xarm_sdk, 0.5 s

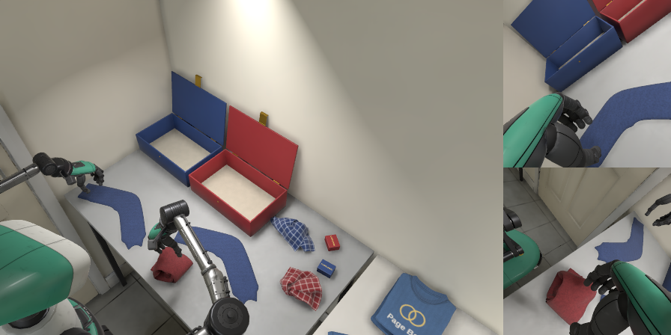R 416 80 132, 8 -25 -96, -29 92 -27, 60, tips 15 9 124, 21 84 126, 4 85 125, -13 85 121, -28 87 109. L 410 516 115, 0 0 -100, -100 -6 0, 36, tips 15 -22 125, 21 -72 125, 4 -73 125, -12 -73 122, -28 -75 109. Base. Camera 116 -561 1205, 50 47 -73, 67 -74 -1
right.set_servo_cartesian([416.2, 79.7, 132.0, -164.6, -0.1, -162.4])
right.set_gripper_position(533)
right.move_thumb(14.9, 9.2, 124.4)
right.move_index(20.9, 84.2, 125.8)
right.move_middle(3.6, 84.5, 125.1)
right.move_ring(-12.5, 84.8, 121.5)
right.move_little(-27.6, 86.8, 109.2)
left.set_servo_cartesian([410.1, 515.6, 114.6, 180.0, 0.1, -86.6])
left.set_gripper_position(316)
left.move_thumb(15.0, -21.6, 124.5)
left.move_index(20.6, -71.9, 125.1)
left.move_middle(4.0, -72.9, 125.0)
left.move_ring(-12.3, -73.1, 121.7)
left.move_little(-27.5, -75.1, 108.9)
base.move(0.0, 0.0, 0.0)

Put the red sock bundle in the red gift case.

right.set_servo_cartesian([427.5, 52.1, 126.7, -177.4, -0.2, -163.7])
right.set_gripper_position(534)
right.move_thumb(15.0, 9.9, 124.4)
right.move_index(20.8, 83.8, 125.7)
right.move_middle(3.7, 84.1, 125.1)
right.move_ring(-12.5, 85.0, 121.5)
right.move_little(-27.6, 87.0, 109.2)
left.set_servo_cartesian([410.0, 515.7, 114.7, 180.0, 0.2, -86.6])
left.set_gripper_position(320)
left.move_thumb(15.1, -21.3, 124.6)
left.move_index(20.6, -72.1, 125.1)
left.move_middle(3.9, -72.6, 124.5)
left.move_ring(-12.4, -73.0, 121.7)
left.move_little(-27.5, -75.0, 108.9)
